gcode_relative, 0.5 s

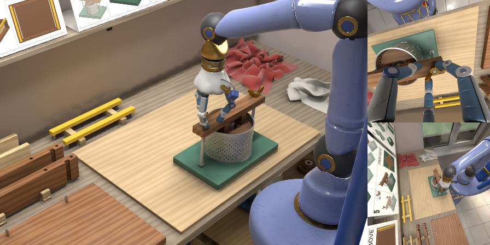R 391 68 194, -1 1 -100, 73 68 0, 36, tips 0 -25 146, 23 11 147, -24 14 148. Base. Camera -342 1075 1020, 52 -64 -56, -76 -65 3

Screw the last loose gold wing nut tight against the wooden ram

G91 G1 X-3.2 Y5.8 Z-0.4 A-0.1 B0.0 C-31.3 S35.0
M100 (index) -1.0 0.8 -0.6
M100 (middle) 2.7 -1.7 -1.4
